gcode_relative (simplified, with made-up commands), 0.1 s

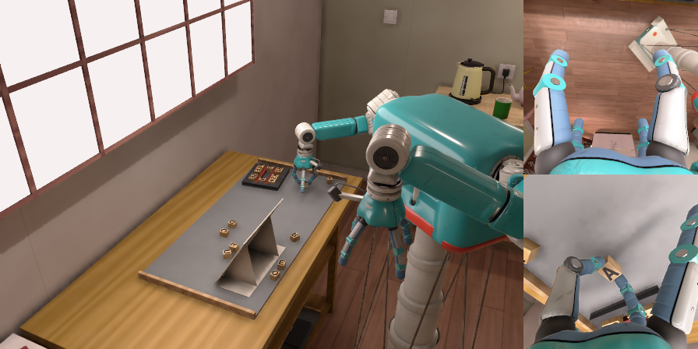R 135 -586 47, 0 1 -100, 85 -53 0, 22, tips 0 -20 123, 99 0 106, 0 16 123, -98 0 106. L 464 319 461, 0 0 -100, 0 -100 0, 126, tips 0 73 123, 73 0 123, 0 -73 123, -73 0 123. Base. Camera 941 907 1043, -33 -80 -49, -92 39 -2

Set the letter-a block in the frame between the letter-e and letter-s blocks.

T1 G91 G1 X8.1 Y-9.2 Z2.2 A-0.4 B-0.3 C9.5 S8.0
